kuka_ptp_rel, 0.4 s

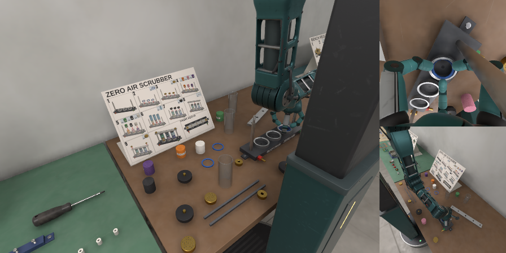R joints 86 -2 90 40 -85 93, 172 -288 831, 0 0 -100, -100 2 0, 43, tips 0 -29 137, 26 15 137, -26 15 137. Torso joints 811. Base. Camera -225 435 1336, 72 -44 -53, -56 -82 -8

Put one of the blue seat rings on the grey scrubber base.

GRIP(49.4)
SET_thumb({thumb_x 0.0, thumb_y -1.8, thumb_z 1.0})
SET_index({index_x 2.4, index_y 1.2, index_z 1.0})
SET_middle({middle_x -2.4, middle_y 1.2, middle_z 1.0})
